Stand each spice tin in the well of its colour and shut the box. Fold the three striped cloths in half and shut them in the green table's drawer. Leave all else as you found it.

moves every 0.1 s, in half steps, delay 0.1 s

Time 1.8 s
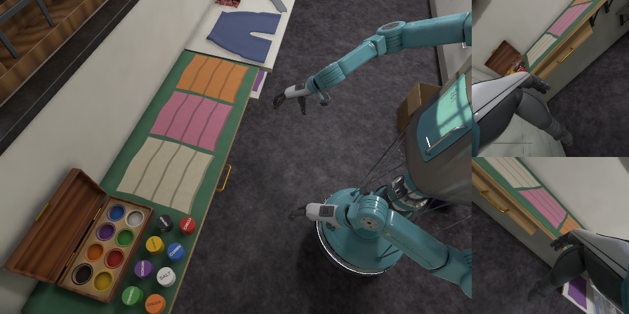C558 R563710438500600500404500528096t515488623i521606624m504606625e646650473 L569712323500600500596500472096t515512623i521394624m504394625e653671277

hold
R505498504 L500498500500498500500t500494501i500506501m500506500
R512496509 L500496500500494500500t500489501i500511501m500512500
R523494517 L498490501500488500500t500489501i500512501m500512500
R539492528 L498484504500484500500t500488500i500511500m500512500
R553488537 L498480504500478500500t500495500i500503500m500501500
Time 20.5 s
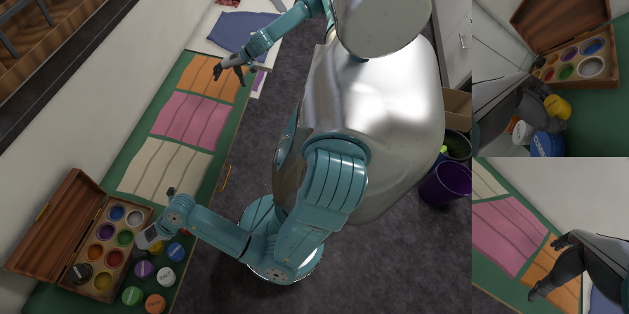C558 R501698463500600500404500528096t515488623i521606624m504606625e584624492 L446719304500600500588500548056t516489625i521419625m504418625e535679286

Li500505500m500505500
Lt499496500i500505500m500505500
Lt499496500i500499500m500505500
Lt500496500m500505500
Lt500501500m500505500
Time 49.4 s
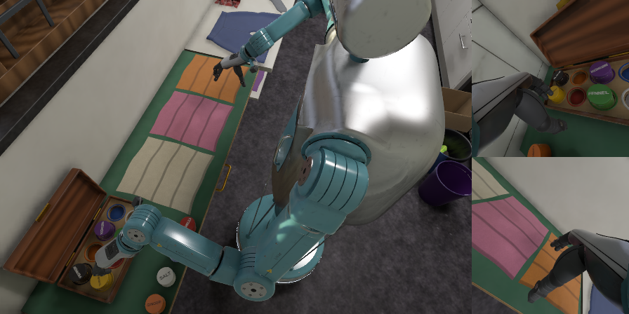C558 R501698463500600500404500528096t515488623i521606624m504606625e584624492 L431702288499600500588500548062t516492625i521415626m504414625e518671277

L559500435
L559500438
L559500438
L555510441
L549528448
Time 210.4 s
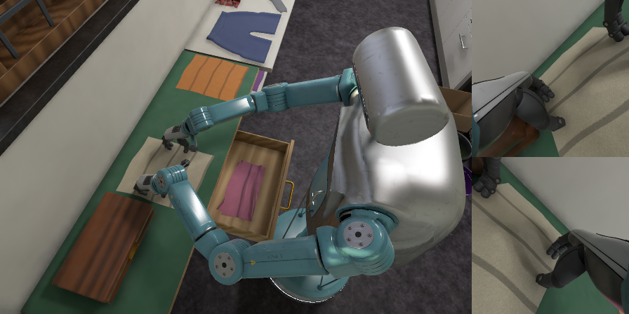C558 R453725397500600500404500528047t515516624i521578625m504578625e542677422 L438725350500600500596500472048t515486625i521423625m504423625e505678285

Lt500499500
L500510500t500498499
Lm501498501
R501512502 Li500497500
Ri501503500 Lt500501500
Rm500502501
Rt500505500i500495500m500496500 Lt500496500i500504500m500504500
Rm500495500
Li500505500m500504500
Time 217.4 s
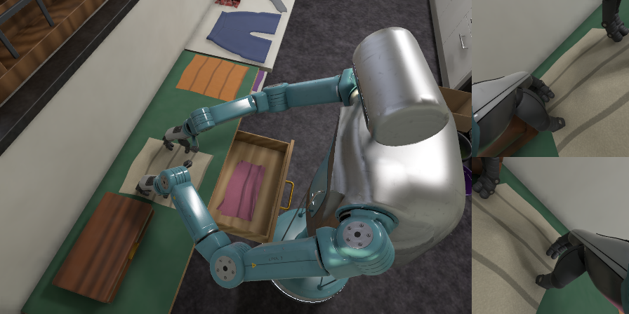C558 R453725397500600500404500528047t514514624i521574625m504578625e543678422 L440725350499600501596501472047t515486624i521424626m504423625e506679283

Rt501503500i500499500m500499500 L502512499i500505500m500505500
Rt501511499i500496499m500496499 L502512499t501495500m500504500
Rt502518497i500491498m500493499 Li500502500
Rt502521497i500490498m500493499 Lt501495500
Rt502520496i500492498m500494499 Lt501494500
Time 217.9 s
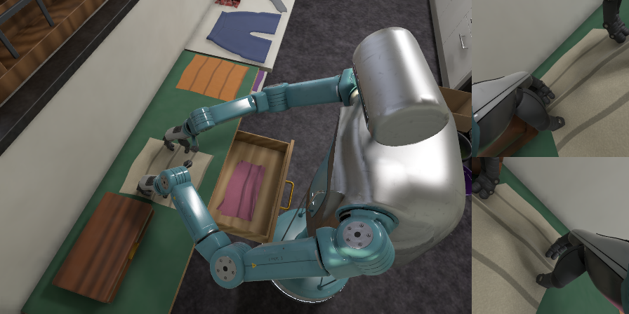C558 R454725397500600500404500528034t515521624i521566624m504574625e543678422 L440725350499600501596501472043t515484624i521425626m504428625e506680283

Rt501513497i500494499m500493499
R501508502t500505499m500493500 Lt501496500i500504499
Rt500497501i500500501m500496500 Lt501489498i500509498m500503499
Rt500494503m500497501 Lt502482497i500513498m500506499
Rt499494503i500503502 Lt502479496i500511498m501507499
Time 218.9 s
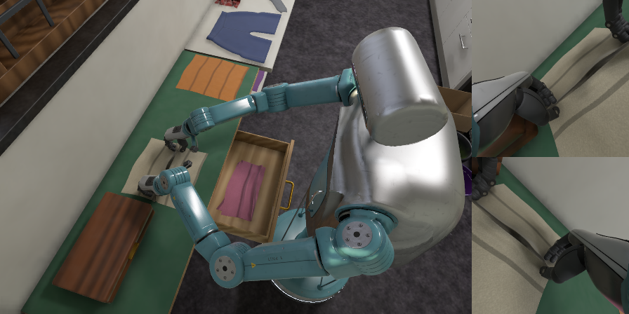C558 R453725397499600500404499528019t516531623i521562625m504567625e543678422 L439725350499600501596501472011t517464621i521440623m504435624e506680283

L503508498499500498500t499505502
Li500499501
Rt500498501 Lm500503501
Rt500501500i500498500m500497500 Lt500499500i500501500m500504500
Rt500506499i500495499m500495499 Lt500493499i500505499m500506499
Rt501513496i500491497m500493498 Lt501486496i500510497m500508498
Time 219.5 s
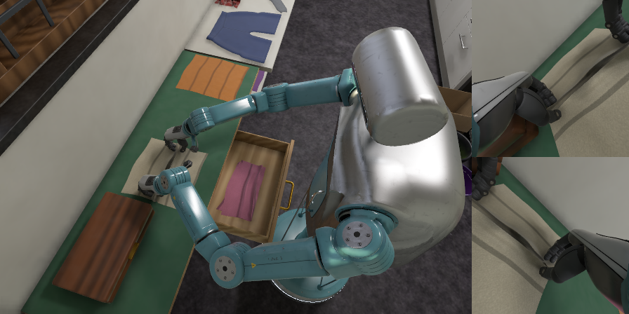C558 R453725397499600500404499528017t515531624i521560625m504567625e543678422 L439725350499600501596502472014t516467623i521440624m504436625e506680283

Rt501515495i500490496m500491497 Lt501486496i500510497m500509498
Rm500492498
Lt501493498i499506499m500505499
Li499507498m500505499
R503508500t501507498i499494498 L502508499t501492497
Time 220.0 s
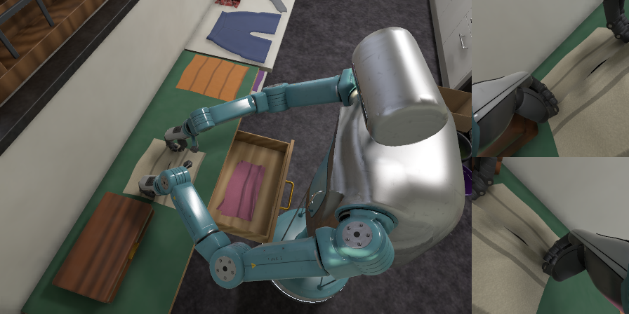C558 R453725397499600500404499528002t516540621i521555623m504560623e543678422 L439725350499600501596501472000t516459622i521445624m504445624e506680283

Ri499493498m500496499 L502510499t501491497i500508497m500504499
R503510500
Rt501508498i500492498 Lt501490497i500509497
Rm500497500 Lm501503499
Rt501509497i500492498m500497500 Lm501503499
Rt501510496i499491497m500496499 Lt500490496i499510497m500504499
Rt501511496i499491497 Lt500489496
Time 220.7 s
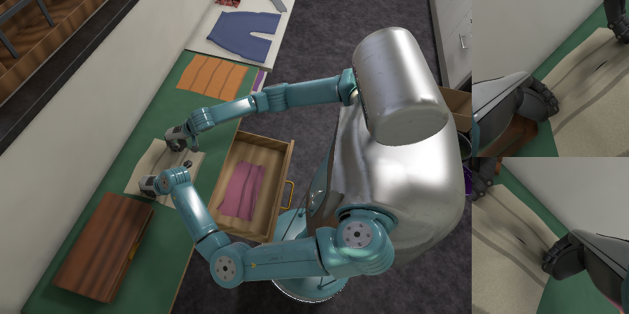C558 R453725397499600500404499528001t516540622i521554624m504557624e543678422 L439725350499600501596501472000t516459622i522446624m504448624e506680283

Rm500496499
Li499510496m500503499
Ri500490496m501496499 Lt501488495i499511496
R503510500t501512496 L502508499m501503499
R503506500 L503506498
R503502500m500495499 L502502499m500503499
R503496500 L502496499
R503490500m500495498 L502490499
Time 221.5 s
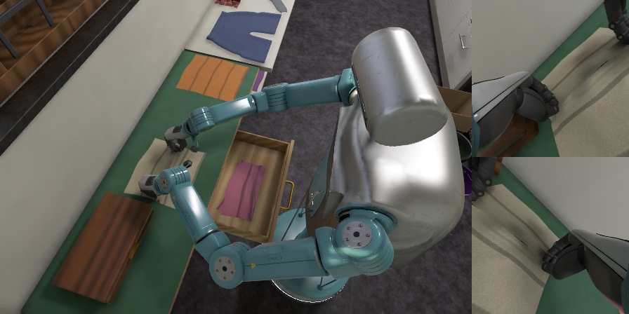C558 R453725397500600500404500528000t516541622i522553624m505556624e543678422 L439725350499600500596501472000t516459622i522446625m504450624e506679283

R500484500t501512495i498490496 L502484499t501488496m500503499
R500482500t501512496 L500482500
R500482500 L500484500i498511496
R498484501i500489496 L500484500t501487495
R498486501m500497499 L500486500i498512495m501502499
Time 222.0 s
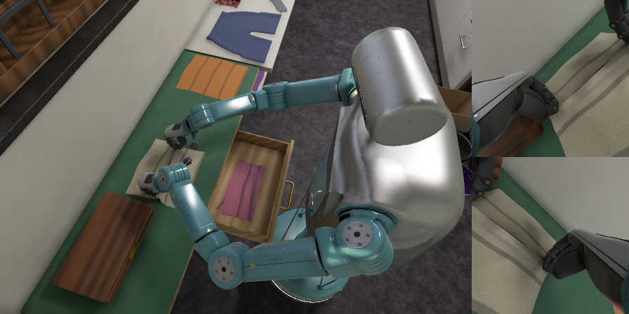C558 R453721397500600500404500528000t515541623i520554625m505554623e543677423 L440721350499600500596501472000t516458623i521447625m504452623e505678283

R500490500t502512495 L500492500
Ri498489496
Rt502513495i498489496
R500502500m500497499
hold
Ri499488495
R500498500m500497499 L500496500
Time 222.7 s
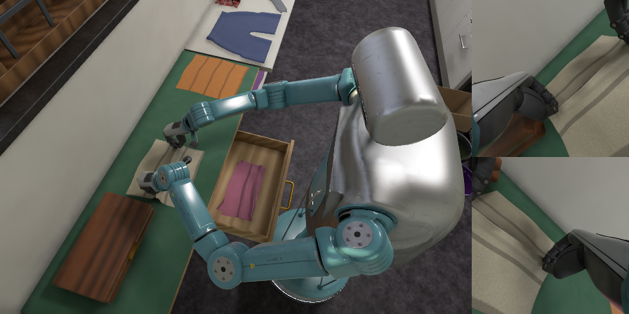C558 R453719397500600500404500528000t514541623i521552625m504552624e542676424 L440719350500600500596500472000t515458623i520447625m505452623e505678283

R500492500 L500492500
R500482500 L500482500
R500474500t503514495 L499474498
R500466500 L499466498
R500460500 L500460500
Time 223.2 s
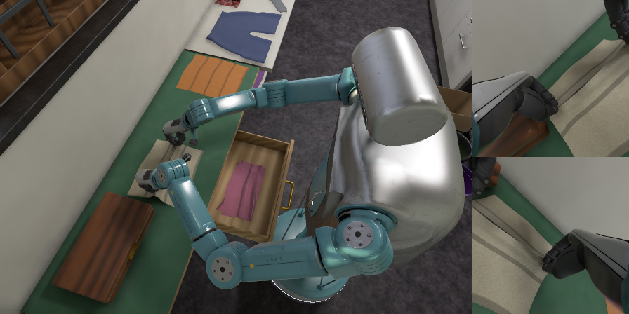C558 R453715397500600500404500528000t514541623i520552625m504552624e542675424 L440715350500600500596500472000t515458623i520447625m505452623e504676282

R500456500 L500456500
R500456500502500499500 L500456500
R500456500 L500456500
R500456500 L500456500
R500456500t503514494 L500456500
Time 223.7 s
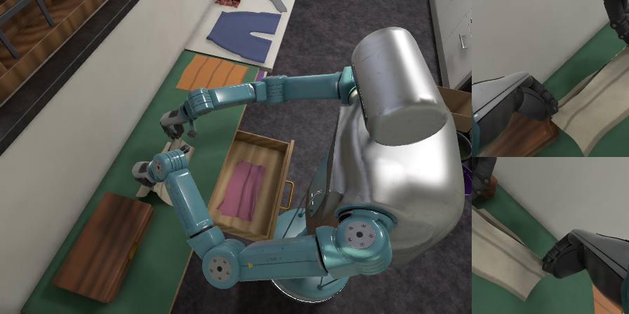C558 R453703397500600500404500528000t514541623i520552625m504552624e540671425 L440703350499600500596501472000t515458623i520447625m505452623e502672282

R500456500 L500458500
R504458499e493478508 L504458499e490476497
R510458497 L510458497
R521470494 L521468494
R533482490 L533482490
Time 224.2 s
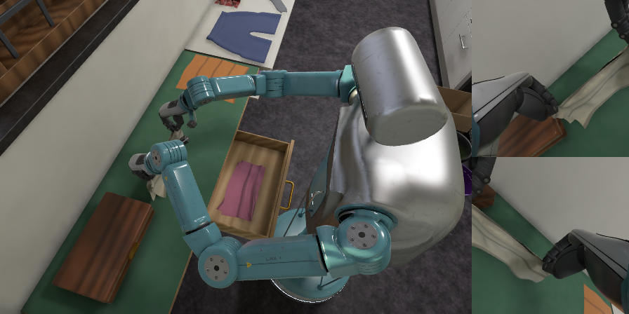C558 R455692396500600500404500528000t514541623i520552625m504552624e538666426 L441691349499600500596501472000t515458623i520447625m505452623e499667282

R540494490 L539494488
R542498489 L542498489m500502499
R540500487 L542500489
R542500489 L542500486
R543502487 L543502487
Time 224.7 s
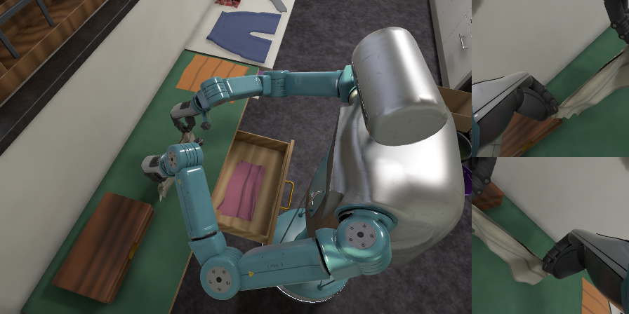C558 R467690393500600500404500528000t514541623i520552625m504552624e542670431 L453690346499600500596501472000t515458623i520447625m505452623e501670276

R543500487 L542500489
R542500489 L542500489499502498500
R542500489 L542500489
R542500489e510506510 L543502487
R542502489e510506510 L543500487
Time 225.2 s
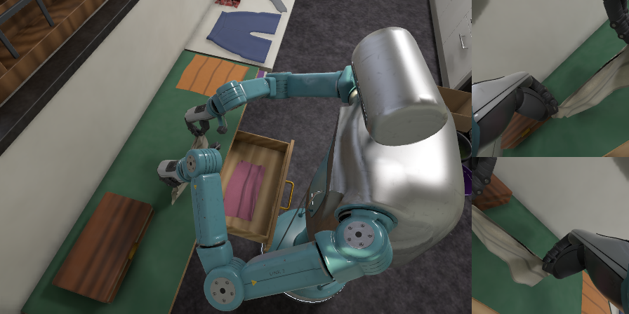C558 R478690390500600500404500528000t514541623i520552625m504552624e545673433 L465690343499600500596501472000t515458623i520447625m505452623e504673271

R542500489e508510507 L542500489
R542500486e508512504 L542502489
R539500488 L539500488
R536500491 L534498489
R527500492 L525500493
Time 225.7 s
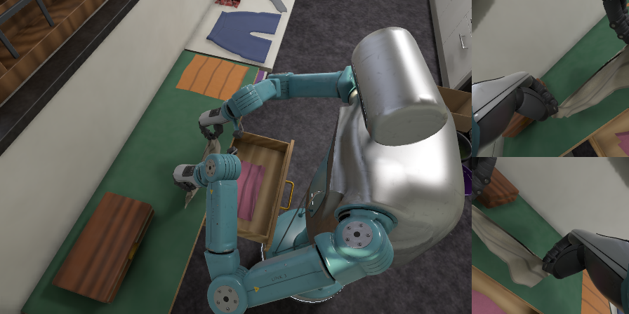C558 R489690387500600500404500528000t514541623i520552625m504552624e548676434 L475690339499600500596501471000t515458623i520447625m505452623e506675267

R516500495 L515500496
L508500497
hold
hold
R500500500
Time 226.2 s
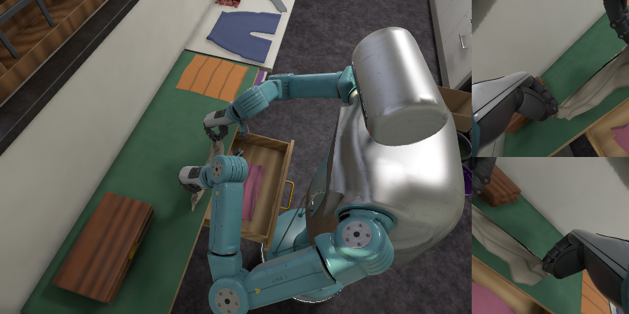C558 R491690386500600500404500528000t514541623i520552625m504552624e548677434 L477690339500600500596500472000t515458623i520447625m505452623e506675267

B498498500
B490490500
B479479500
B470471500
L505498504 B467469500
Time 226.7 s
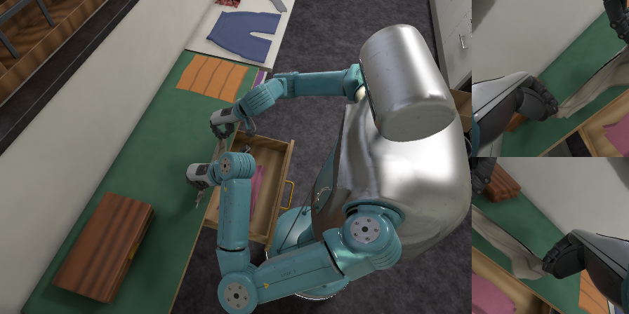C558 R499690390501600500404500528000t514541623i520552625m504552624e553677437 L485690343500600500596500472000t515458623i520447625m505452623e511675270

B471473500
B482482500
hold
hold
hold
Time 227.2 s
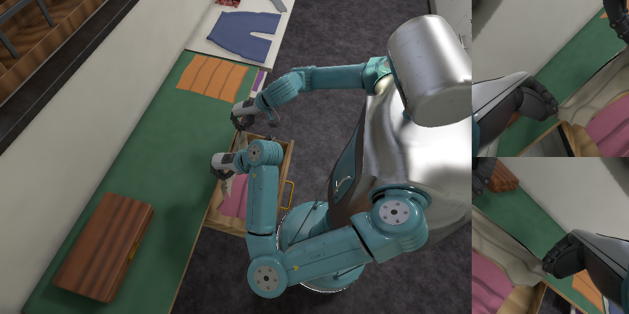C558 R512690397500600500404500528000t514541623i520552625m504552624e569677445 L498690350500600500596500472000t515458623i520447625m505452623e527675278

hold
hold
hold
hold
hold
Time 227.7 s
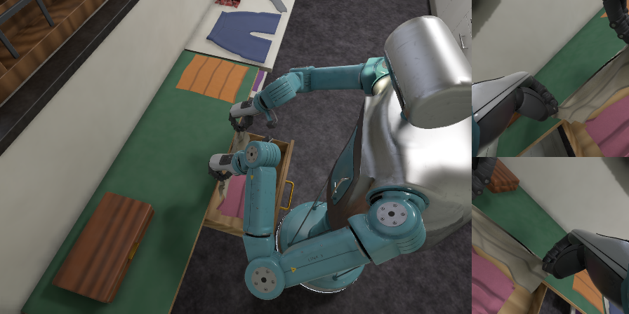C558 R511690396500600500404500528000t514541623i520552625m504552624e568677445 L498690350500600500596500472000t515458623i520447625m505452623e526675277

hold
hold
hold
hold
hold
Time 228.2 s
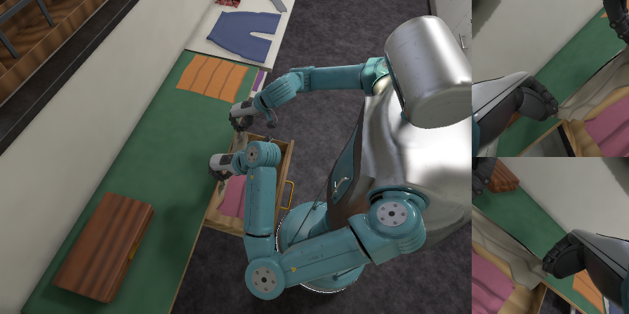C558 R511690397500600500404500528000t514541623i520552625m504552624e568677445 L498690350500600500596500472000t515458623i520447625m505452623e526675277

hold
hold
hold
hold
hold
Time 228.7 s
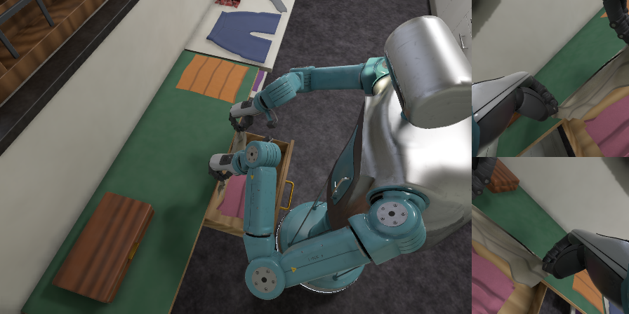C558 R511690397500600500404500528000t514541623i520552625m504552624e568677445 L498690350500600500596500472000t515458623i520447625m505452623e526675277

hold
hold
hold
hold
hold
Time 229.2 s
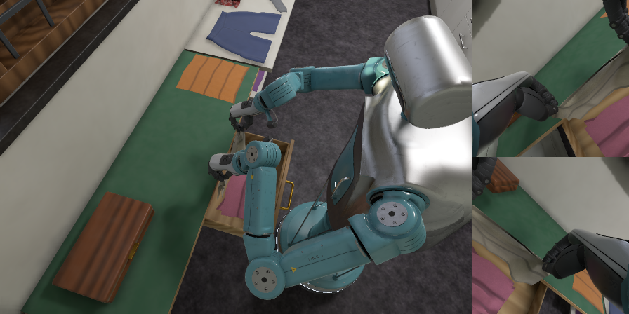C558 R511690397500600500404500528000t514541623i520552625m504552624e568677445 L498690350500600500596500472000t515458623i520447625m505452623e526675277

hold
hold
hold
hold
hold
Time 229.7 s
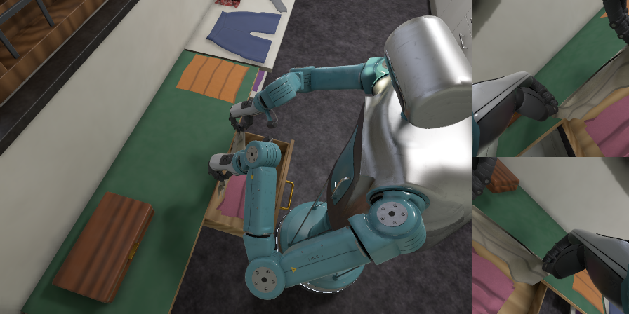C558 R511690397500600500404500528000t514541623i520552625m504552624e568677445 L498690350500600500596500472000t515458623i520447625m505452623e526675277

hold
hold
hold
R500504500 L500504500
R500508500 L500508500
R498514501 L497514500
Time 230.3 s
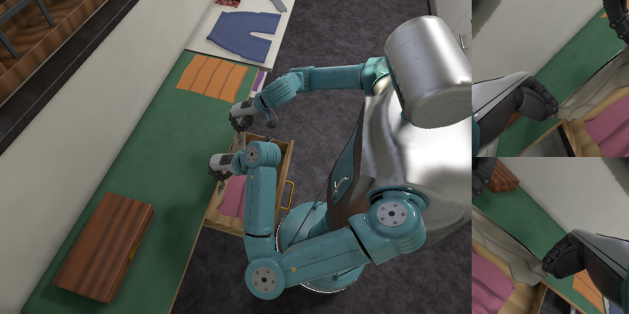C558 R511691396500600500404500528000t514541623i520552625m504552624e568677445 L498691350500600500596500471000t515458623i520447625m505452623e526676277

R498522501 L497522500
R498528501 L497528500
R498530501 L497530500
R498532501 L497532500
R496532501 L497532500
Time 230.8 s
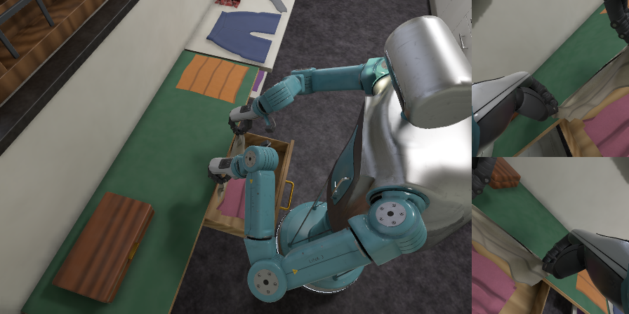C558 R511697397500600500404500528000t514541623i520552625m504552624e571680446 L497697350500600500596500471000t515458623i520447625m505452623e529679276

R497532502 L497532500
R497532502 L497532500500498500500
R496530501498500501500 L496532501
R494530502 L492532503
R491530504 L490530503
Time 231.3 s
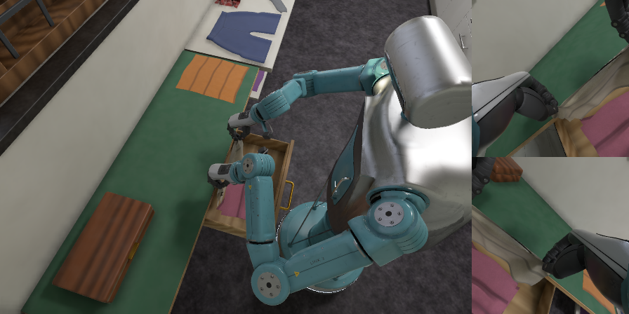C558 R510705397500600500404500528000t514541623i520552625m504552624e574683446 L496705350500600500596500472000t515458623i520447625m505452623e531681275

R488530504 L490528503
R490530503 L490530503
R491530502 L490530503
R492530503 L491530502
R494530502 L496530501
